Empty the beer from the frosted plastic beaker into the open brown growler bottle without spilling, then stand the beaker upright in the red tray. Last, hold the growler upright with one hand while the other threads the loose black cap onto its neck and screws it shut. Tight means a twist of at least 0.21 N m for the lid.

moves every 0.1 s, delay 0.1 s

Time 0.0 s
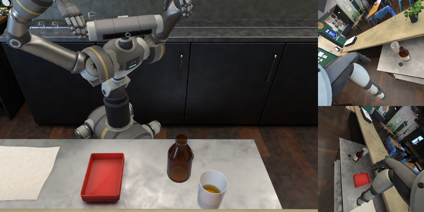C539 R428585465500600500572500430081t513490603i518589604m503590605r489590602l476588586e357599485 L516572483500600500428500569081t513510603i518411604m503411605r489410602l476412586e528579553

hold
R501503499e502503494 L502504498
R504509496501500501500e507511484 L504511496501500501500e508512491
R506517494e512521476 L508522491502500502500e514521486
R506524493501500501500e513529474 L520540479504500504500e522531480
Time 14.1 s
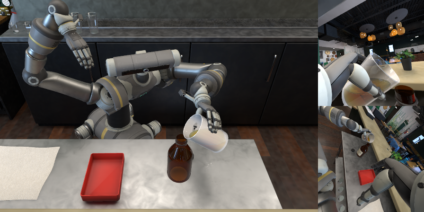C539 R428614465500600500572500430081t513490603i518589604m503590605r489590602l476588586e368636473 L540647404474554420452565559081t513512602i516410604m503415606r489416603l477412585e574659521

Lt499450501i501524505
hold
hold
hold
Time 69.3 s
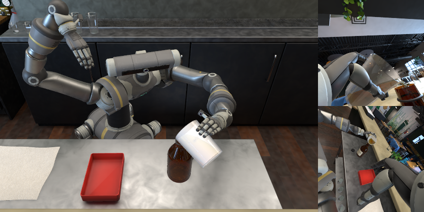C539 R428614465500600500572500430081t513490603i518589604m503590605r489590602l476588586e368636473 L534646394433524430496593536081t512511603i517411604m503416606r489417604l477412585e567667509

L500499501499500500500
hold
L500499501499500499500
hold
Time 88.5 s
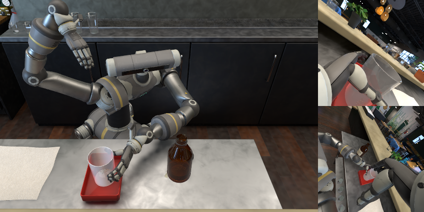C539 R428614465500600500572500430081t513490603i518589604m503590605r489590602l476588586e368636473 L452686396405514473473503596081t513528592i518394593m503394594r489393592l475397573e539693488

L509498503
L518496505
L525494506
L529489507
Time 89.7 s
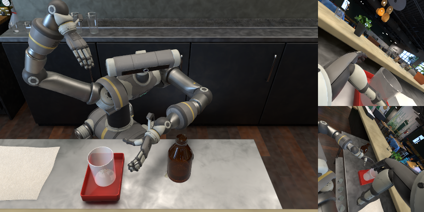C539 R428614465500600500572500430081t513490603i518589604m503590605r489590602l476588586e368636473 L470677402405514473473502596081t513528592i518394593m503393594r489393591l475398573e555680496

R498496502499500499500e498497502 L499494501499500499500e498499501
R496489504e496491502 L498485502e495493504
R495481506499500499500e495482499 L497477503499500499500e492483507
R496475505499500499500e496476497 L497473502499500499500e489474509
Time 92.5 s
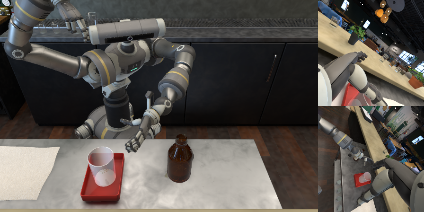C539 R428588465500600500572500430081t513489603i520589604m505590605r491534557l482532553e361605473 L470651401405515473473502596081t513528592i518394593m503393594r489393591l475398573e531629507

R501500500r500500499l501500498
R504500499501502498500
R506500499502503496500l500500499
R509500499503504495500
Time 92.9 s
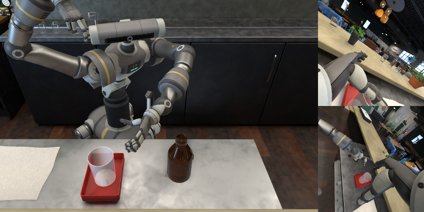C539 R429588465502600501570499429081t513489603i520589604m505590605r491534556l482532551e361605474 L470651401405515473473502596081t513528592i518394593m503393594r489393591l475398573e531629507

R512500499504505494500
R515499499506507493500
R517499498507508491500
R519499498507509490500
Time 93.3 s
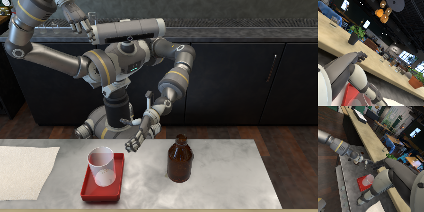C539 R435588465512599508564499423081t513489603i520589604m505590605r491534556l482533550e362604474 L470651402405515473473502596081t513528592i518394593m503393594r489393591l475398573e531629507

R521499497509510489500e503497497
R524498497511511487500e504497495
R526498497512512486500e504497497
R528499497514513485500e504497498
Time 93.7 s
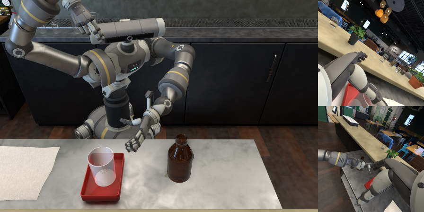C539 R446587464531593520550502414081t513489603i520589604m505590605r491534556l482533550e363602473 L470651402405515473473502596081t513528592i518394593m503393594r489393591l475398573e530629507

R529498497515514485500e504497498
R529497496517515484500e505496497
R530498496519515483500e505496497
R531498495521515483500e505496497
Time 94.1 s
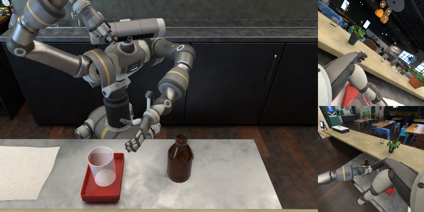C539 R460585463557576532532515407081t513489603i520589604m505590605r491534556l482533550e366601472 L470651402405515473473502596081t513528592i518394593m503393594r489393591l475398573e531629507

R531497494523516482500e506496497
R530497494524516482500e506496497
R529498493526516482500e506496497
R528498492528516482500e507495496
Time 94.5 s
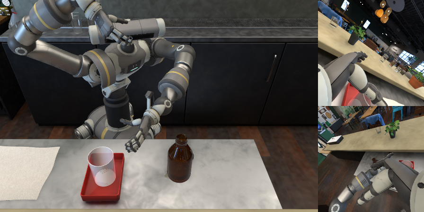C539 R474583461581545538517543411081t513489603i520589604m506590605r491534556l482533550e368599471 L470651401405515473473502596081t513528592i518394593m503393594r489393591l475398573e531629507

R528498492530516483500e507495496
R527499491532516483500e508496496
R525501490533515483500e507497496
R523502489534515483500e507496496
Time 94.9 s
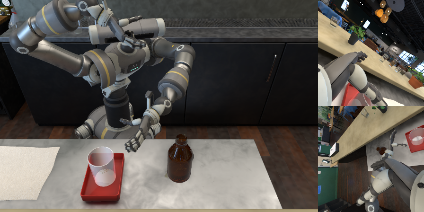C539 R487581458596506528513577437081t513489603i520589604m505590605r491534556l482533550e372596469 L470651402405515473473502596081t513528592i518394593m503393594r489393591l475398573e531629507

R521503489535514484500e507496496
R519504490536513485500e508496496
R519506488537512485500e508496495
R518507488538511485500e508497495
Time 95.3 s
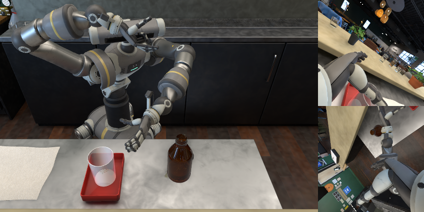C539 R497582452597475501524595483081t513489603i520589604m505590605r491534556l482533550e375594467 L470651402405515473473502596081t513528592i518394593m503393594r489393591l475398573e531629507

R515508490537510486500e508497496
R514510490537510486500e507497496
R513510490537509486500e507497495
R511511491536507487500e508497495
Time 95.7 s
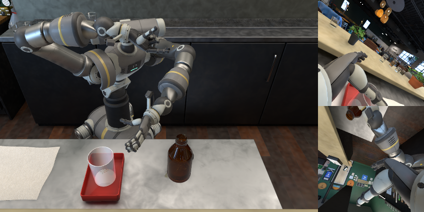C539 R504585446588465468545584531081t513489603i520589604m506590605r491534556l482533550e379593466 L470651401405515473473502596081t513528592i518394593m503393594r489393591l475398573e531629507

R510512492536506488500e508498496
R510511492535505488500e508498496
R509511493533504488500e507498496
R507511494531504489500e507498496
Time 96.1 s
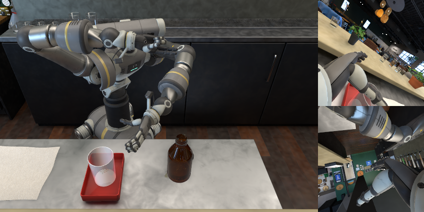C539 R509591442579476444560547564081t513489603i520589604m506590605r491534556l482533550e383592464 L470651401405515473473502596081t513528592i518394593m503393594r489393591l475398573e531629507

R506510495530503489500e507499496
R507510496528502489500
R506510496527502490500
R504508496525501491500e505499496
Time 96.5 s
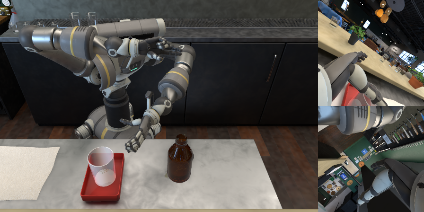C539 R511596440573493433568505573081t513489603i520589604m506590605r491534556l482533550e386591462 L470651401405515473473502596081t513528592i518394593m503393594r489393591l475398573e531629507

R503507497522500491500e505498497
R504507498520500492500e505499498
R504507497518501493500e505500497
R503505497516501494500e503500498
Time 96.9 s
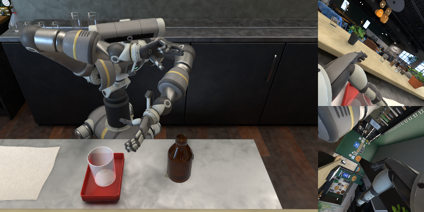C539 R513600438573507432567473569081t513489603i520589604m506590605r491534556l482533550e388590461 L470651402405515473473502596081t513528592i518394593m503393594r489393591l475398573e531629507

R501503499513500494500e502499499
R500503500511500495500
R501503499508500496500e502499499
R501502499506499497500
